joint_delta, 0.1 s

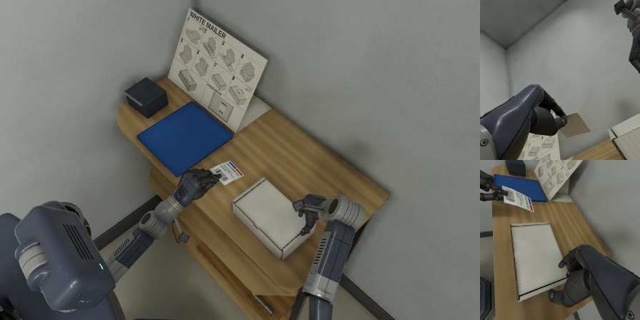R joints 29 91 -70 53 101 -84 -15, 601 -134 977, -28 8 -96, 69 71 -14, 31, tips 15 15 125, 15 78 125, 6 44 74, -10 41 66, -21 39 60. L joints 44 -11 -47 118 116 -7 -122, 521 145 986, 97 -9 -23, -24 0 -97, 0, tips 15 -41 124, 17 -51 125, 6 -45 62, -10 -43 56, -22 -42 51. Torso joints 475. Base. Camera 94 -414 2019, 41 43 -80, 73 -68 0

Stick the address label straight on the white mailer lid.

R500500500500500500500499t500501500m500500499r500500499l500500500 L664462301475571500364500t505487495i503514494m500500500r500501500l501501501 B500500500
